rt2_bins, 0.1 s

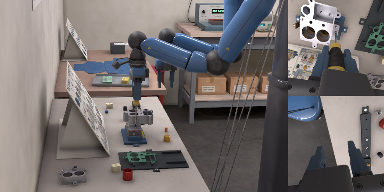R 360 -215 177, 0 0 -100, 100 0 0, 46. L 525 30 204, 0 0 -100, -4 100 0, 28. Base. Camera 749 1764 746, -14 -94 -30, -99 14 2

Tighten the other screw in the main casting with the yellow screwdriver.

0 128 128 128 128 128 128 131 128 128 128 128 128 172 255 128 128 128
